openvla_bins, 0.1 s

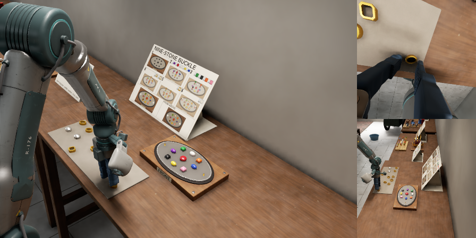R -215 202 1036, 3 90 43, 66 30 -69, 35. Base. Camera 785, 7 -84 -54

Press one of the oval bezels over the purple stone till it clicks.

130 132 131 128 127 128 99 128 128 128
